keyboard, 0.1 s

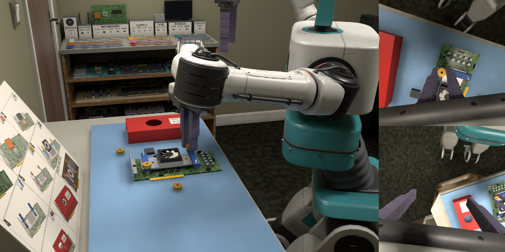R 123 267 1227, 0 100 0, -26 0 -97, 128. L 1 487 948, 0 100 0, 62 0 -79, 20. Base. Camera 1393, 0 41 91, 100 0 0

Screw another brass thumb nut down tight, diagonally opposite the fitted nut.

L> e12 x8
